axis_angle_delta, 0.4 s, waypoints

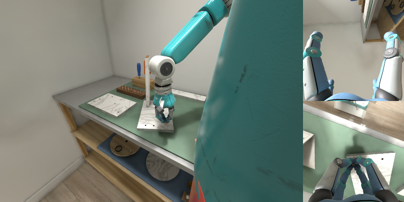R 262 -425 98, -12 -5 -99, 89 -45 -9, 2, tips 0 -8 123, 8 0 122, 0 8 123, -7 0 123. L 463 173 182, 64 -77 -1, -53 -43 -74, 126, tips 0 86 115, 86 0 115, 0 -86 115, -86 0 115. Base. Head -59 30. Camera 123 -78 399, 44 -74 -50, -86 -51 0

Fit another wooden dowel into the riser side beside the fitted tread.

right position: 1.4 -1.9 -0.1; rotation: 0.11 -0.04 0.99 19.3; gripper: 0.0; thumb: 0.0 1.6 -1.1; index: -2.4 -0.1 -1.7; middle: 0.0 -2.3 -1.6; ring: 2.5 -0.1 -1.8
left position: -0.1 0.0 0.0; thumb: 0.0 0.0 0.0; index: 0.0 0.0 0.0; middle: 0.0 0.0 0.0; ring: 0.1 0.0 0.0
head: 0.1 0.0
